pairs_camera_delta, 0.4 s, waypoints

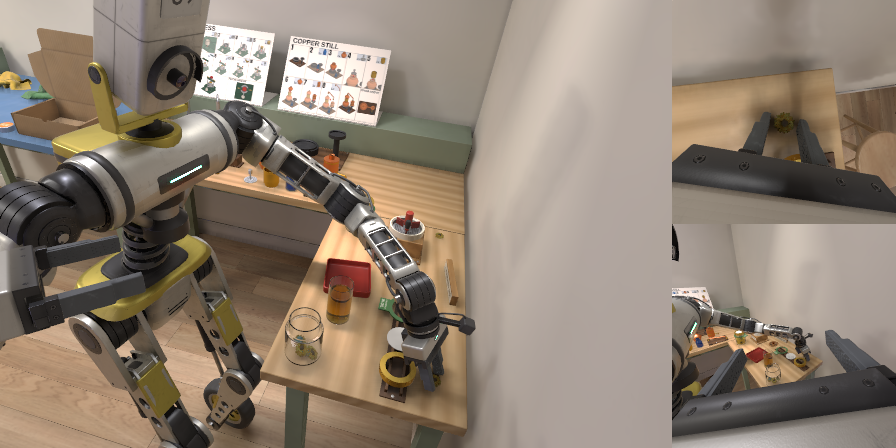R -245 44 463, 80 -22 56, 60 30 -74, 110. L 201 314 844, 25 90 35, -56 43 -71, 37. Base. Camera 735, 9 -82 -57

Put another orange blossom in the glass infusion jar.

R: position x=+0 y=+0 z=+0 | L: position x=+0 y=-1 z=-1 rotation rx=-0.1 ry=+0.1 rz=-0.1 grip=-3 | base forward=+0 left=+0 turn_left=+0.0
